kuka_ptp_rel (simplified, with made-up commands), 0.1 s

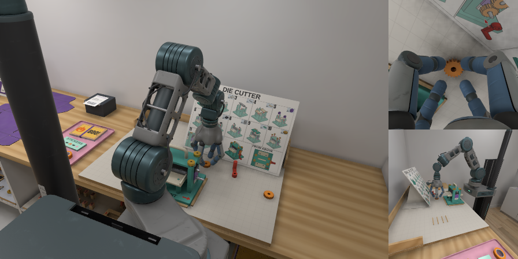R joints -55 62 31 105 0 44 94, 539 90 51, -1 0 -100, -19 -98 0, 40, tips 0 -30 157, 29 0 158, 0 29 158, -29 0 157. Torso joints 579. Base. Camera -286 -153 711, 80 29 -52, 37 -93 5

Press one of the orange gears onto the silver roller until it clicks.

PTP_REL {A1 -0.72, A2 0.81, A3 0.91, A4 -0.29, A5 0.04, A6 -0.80, A7 -0.11}
